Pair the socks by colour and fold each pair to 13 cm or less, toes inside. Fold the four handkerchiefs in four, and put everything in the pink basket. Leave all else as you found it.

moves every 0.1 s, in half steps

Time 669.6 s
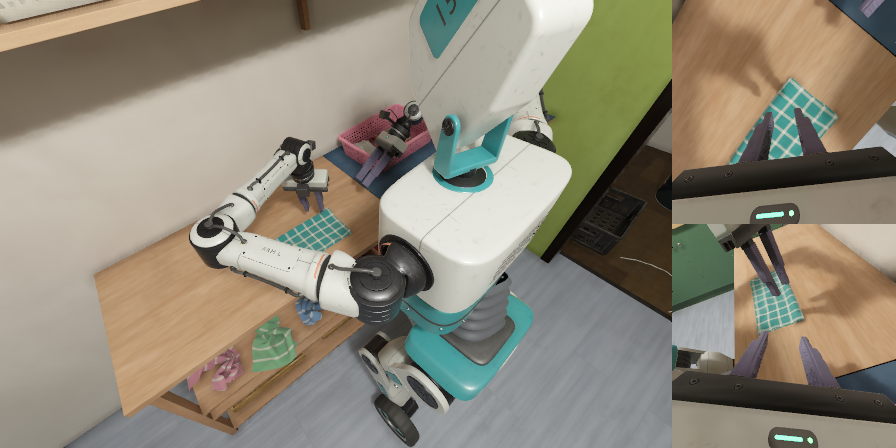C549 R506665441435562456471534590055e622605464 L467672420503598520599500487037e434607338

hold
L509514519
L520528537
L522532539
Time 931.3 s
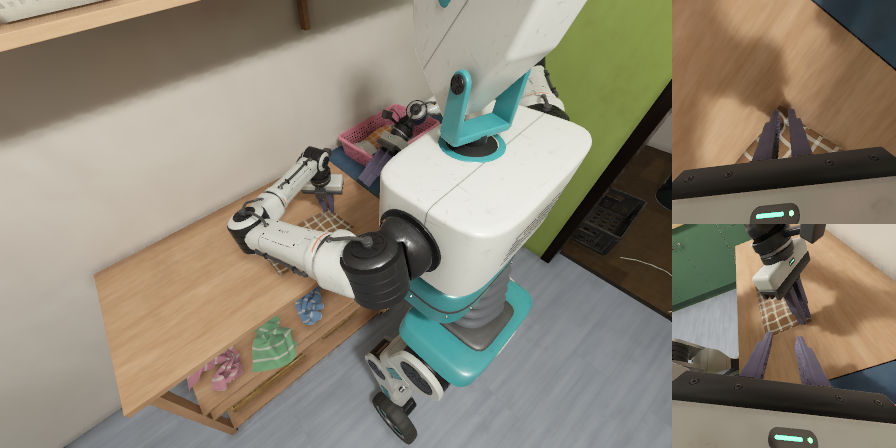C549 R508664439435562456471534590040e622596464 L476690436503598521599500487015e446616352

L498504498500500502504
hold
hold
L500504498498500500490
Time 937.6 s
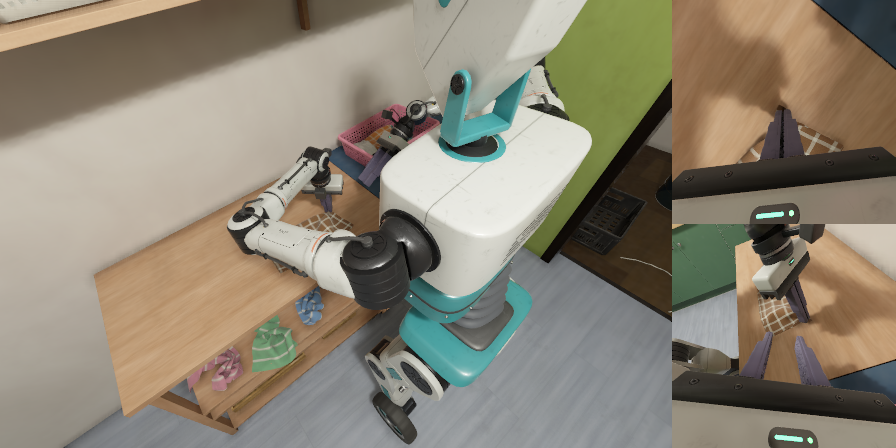C549 R508664439435562456471534590040e622596464 L476690436503598521599500487002e445616352

L500486498
L500478498
L502476496
L502476496500504496500
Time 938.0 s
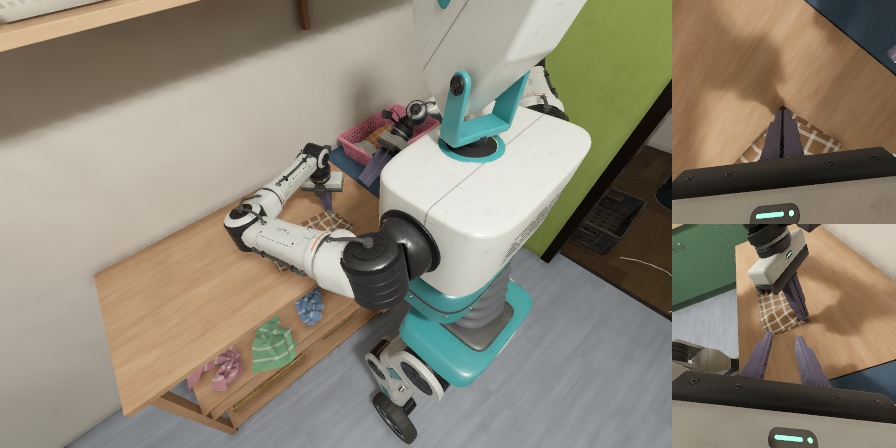C549 R508664439435562456471534590040e622596464 L476686435503598521599500487002e444614352

L502474496502508494500
L502472494502510492500
L504472492503510490500
L505472490503510490500
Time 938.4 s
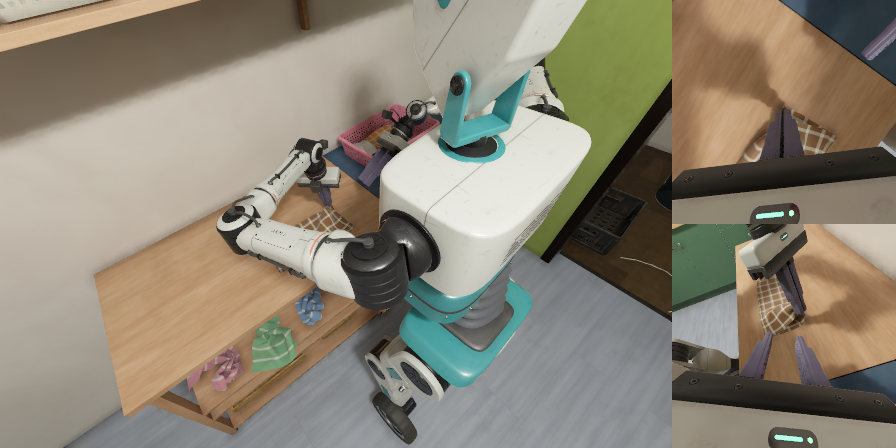C549 R508664439435562456471534590040e622596464 L477680434510597523598495481002e442612349

L507470486504508492500
L507468484504508492500
L507468484502510492500
L507466484502510492500
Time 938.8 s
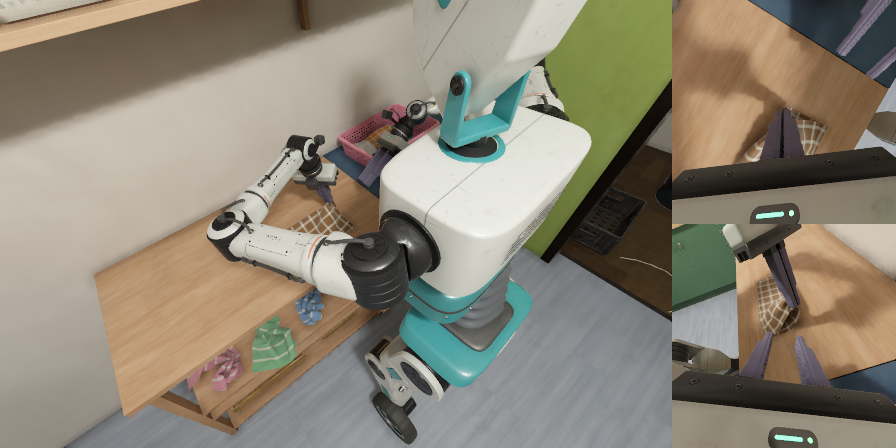C549 R508664439435562456471534590040e622596464 L479673431517595524596489474002e439611344

L507466482502508492500
L505478488502506494500
L502494496500502498500
hold
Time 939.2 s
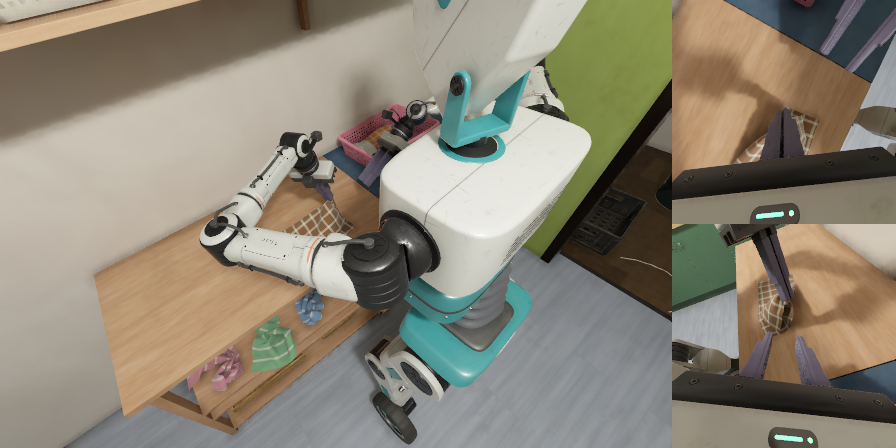C549 R508664439435562456471534590040e622596464 L479669428522594525594486469002e437610341

hold
hold
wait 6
L500510502500498502500
L500522502498496504500
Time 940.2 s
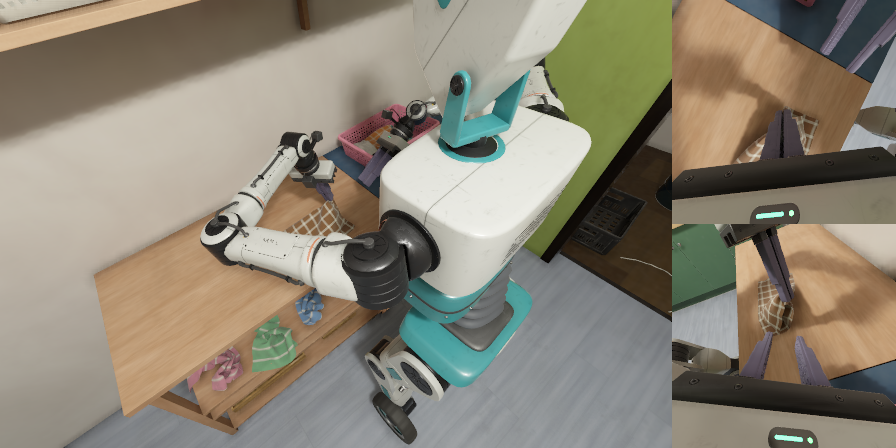C549 R508664439435562456471534590040e622596464 L479669428521595525594487470002e438610342

L500528502498494506500
L500526502498492506500
L500524502498492506500e506500508
L498524504498494506500e505500510
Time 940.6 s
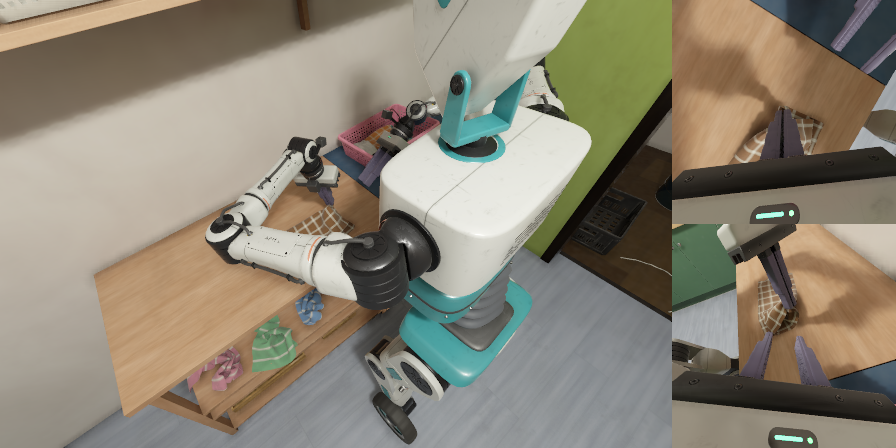C549 R508664439435562456471534590040e622596464 L479675429516596524596490475002e439611344

L500526504498494506500e505504512
L498524506498494506500e507506512
L498522508498494506500
L498522508498494506500
